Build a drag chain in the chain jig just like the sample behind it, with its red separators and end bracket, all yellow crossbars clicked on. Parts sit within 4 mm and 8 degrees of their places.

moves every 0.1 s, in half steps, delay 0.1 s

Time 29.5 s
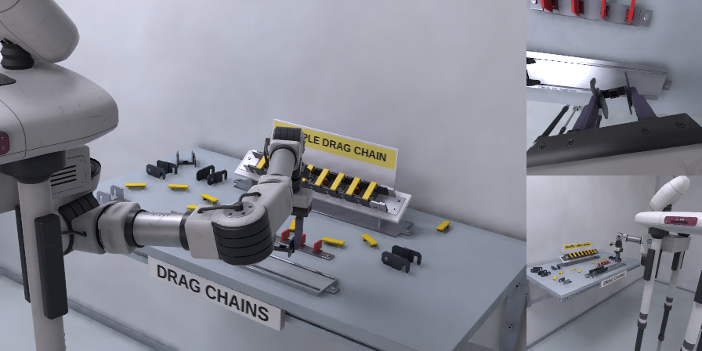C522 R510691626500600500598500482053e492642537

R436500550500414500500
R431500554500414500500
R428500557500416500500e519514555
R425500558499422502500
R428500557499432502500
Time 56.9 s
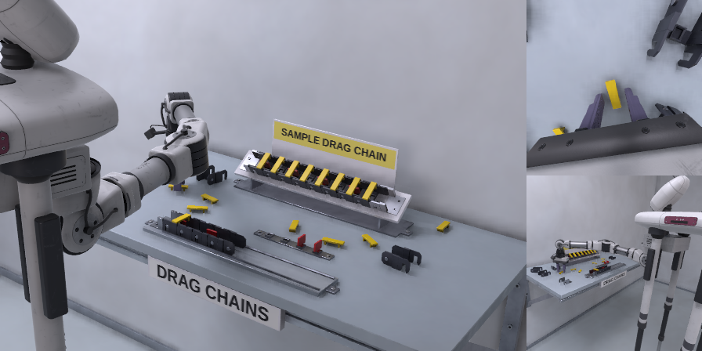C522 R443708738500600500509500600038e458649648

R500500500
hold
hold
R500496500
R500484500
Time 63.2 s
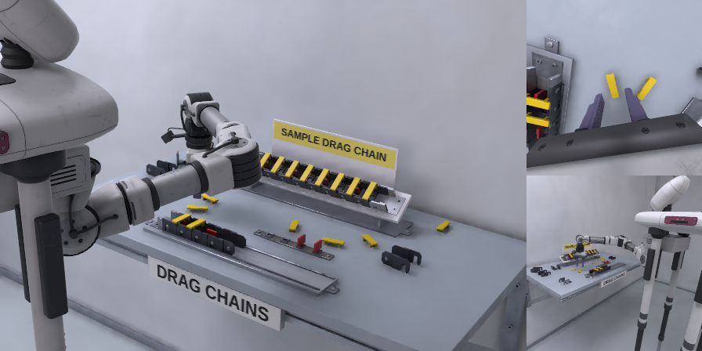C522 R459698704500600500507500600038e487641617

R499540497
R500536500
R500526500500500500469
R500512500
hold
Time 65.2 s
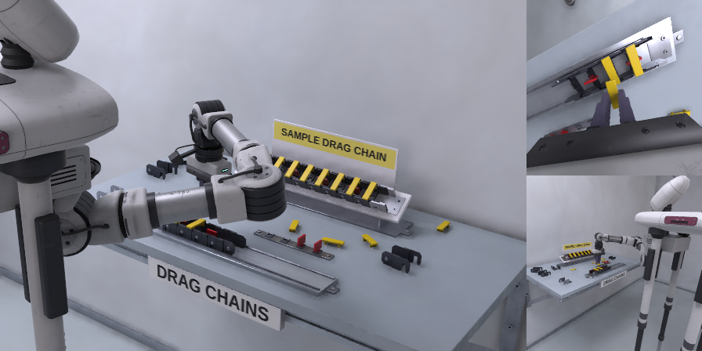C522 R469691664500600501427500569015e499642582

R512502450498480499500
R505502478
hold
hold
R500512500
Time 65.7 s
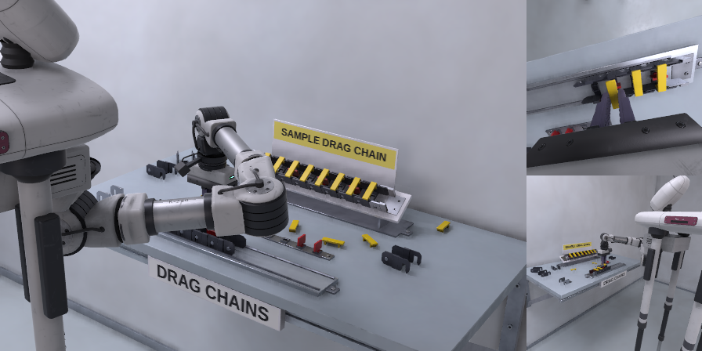C522 R472691655500600500418500558015e500644570

R500524500499500502500
R502528501
R501528503
R499522502
R500518500
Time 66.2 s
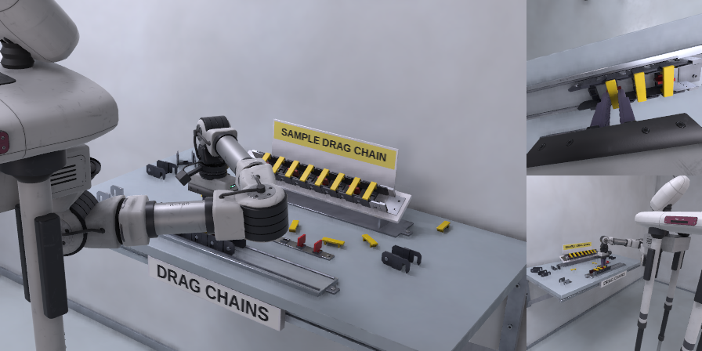C522 R472697655499600500418500558015e500647570

R501512498
R501516498
hold
hold
R500508500
R500502500500500500513
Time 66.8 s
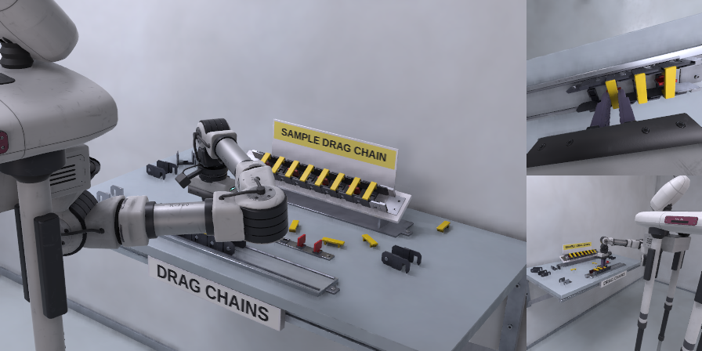C522 R472698655500600500418500558015e500648569

R500500500
hold
hold
R500498500
R500488500500502500500
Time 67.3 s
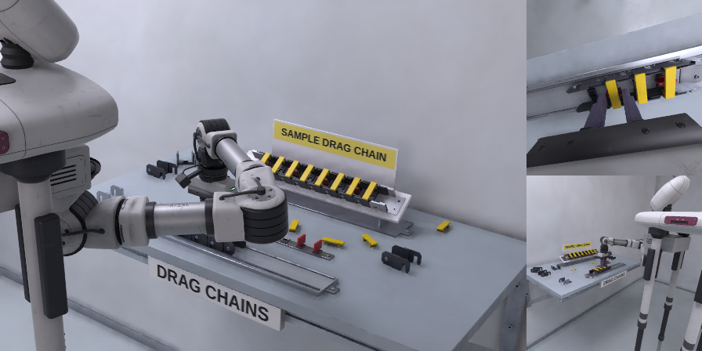C522 R472698655500600500418499558028e500648569

R499474506500508500510
R498468534500522500500
R494468566500540500500
R493478593500560500500
R493490607500576500500
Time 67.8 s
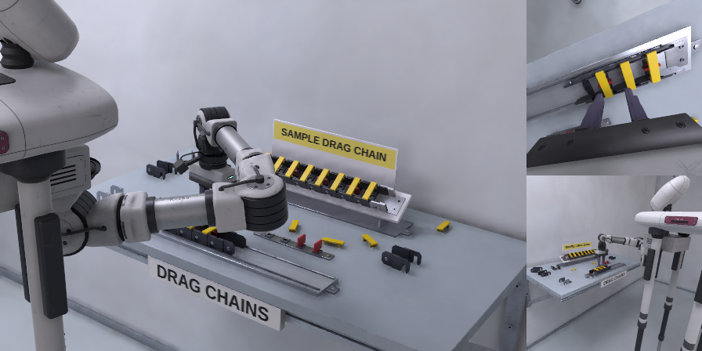C522 R471692663500600500429500571038e500643577

R491498608500584500500
R490500603500586500500
R492500600503586499500
R494500600503586499500
R492502604502586501500
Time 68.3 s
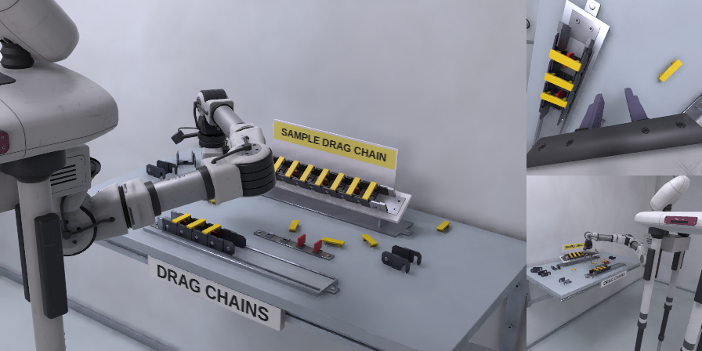C522 R469691691500600500498500600038e493638604

R491506608502582501500
R493516602501572498500
R494528585501558498500
R496534553503536499500
R500530524503520499500
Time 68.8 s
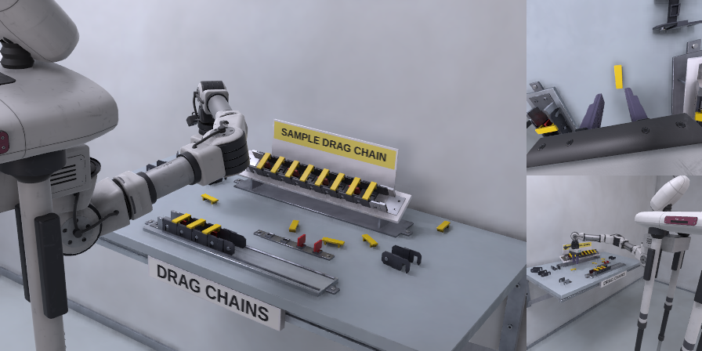C522 R466694717500600499563501578038e479639628

R504518506
hold
hold
hold
R499508497
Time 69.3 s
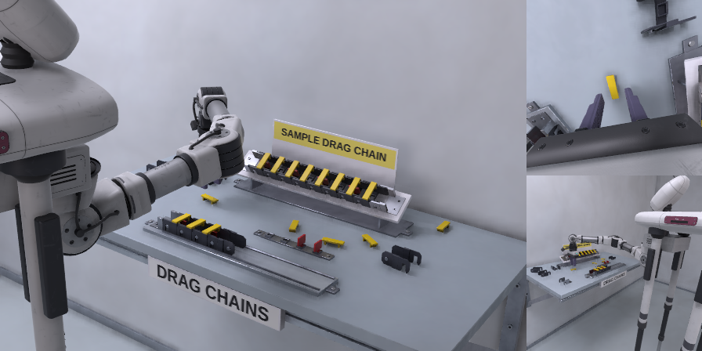C522 R466698720500600500570500572038e478641630

R498520495
R498534495500502500500
R499542497
R501538498
R501526498500500500469
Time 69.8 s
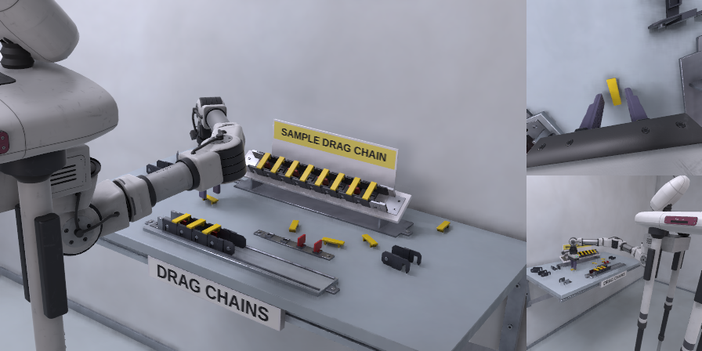C522 R466705719500600500570500571038e479644629

R500512500
hold
hold
hold
hold
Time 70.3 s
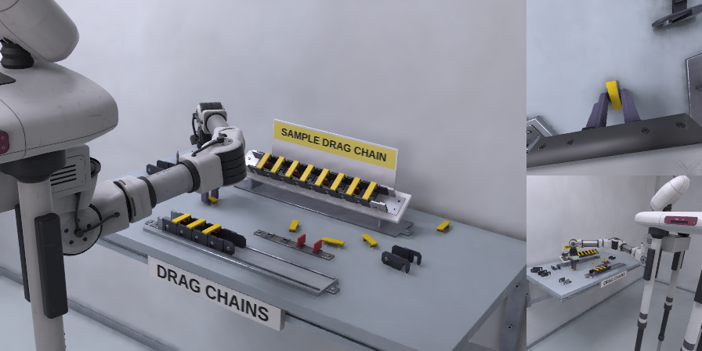C522 R466708719500600500570500571017e479646629

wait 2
R500498500
R500486500
R501470498500502500500
R504446486500514500500
R507432466500528500500
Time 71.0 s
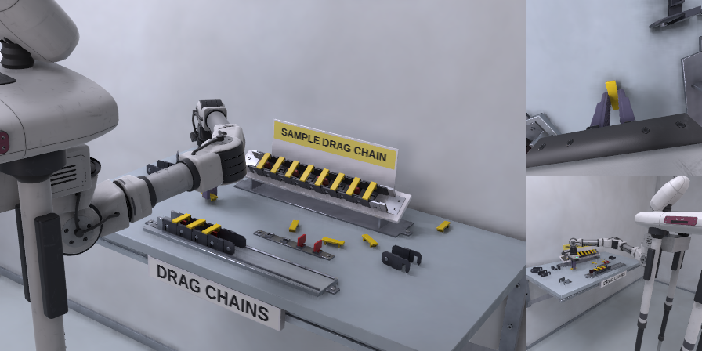C522 R466704719500600500571500571015e479644629

R514440431499544502500
R521462400499556502500
R525484382499568502500
R524496375497576501500
R525500373497580501500
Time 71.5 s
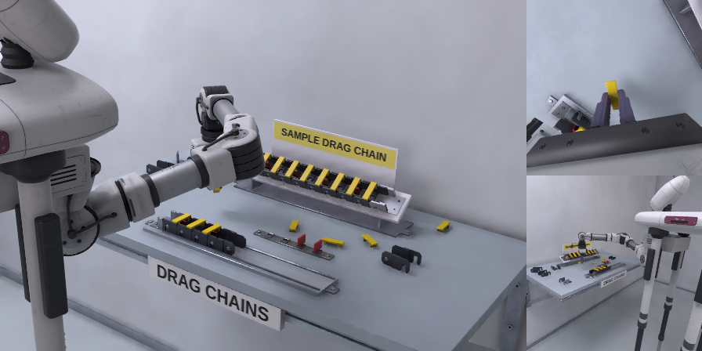C522 R470692699500600501594499534015e490635610

R527502374499580502500
R525502373499576502500e520484375
R524502375499570502500
R523502385497558501500
R521500402497546501500
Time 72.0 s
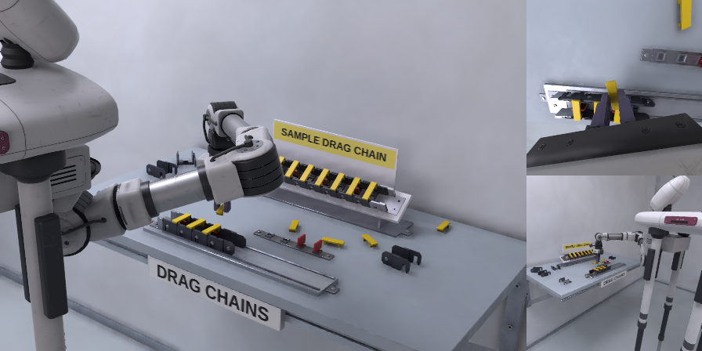C522 R477692665500600501593500464015e497629576

R514500430499530502500
R509502456500516500500
R505502480
hold
R500500500
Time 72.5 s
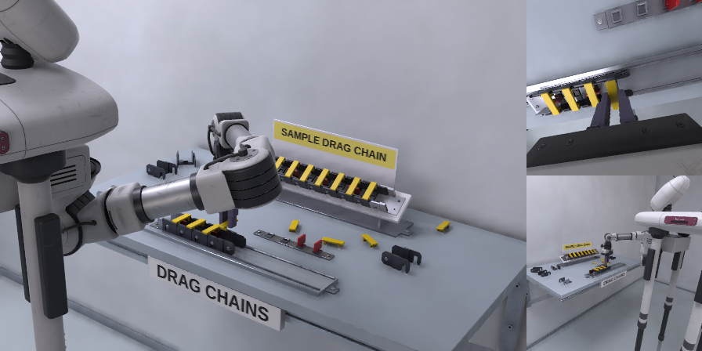C522 R481692649500600501582500442015e495626559

hold
R500502500
R498512499
R495522498499500502500
R496528498
R498528499
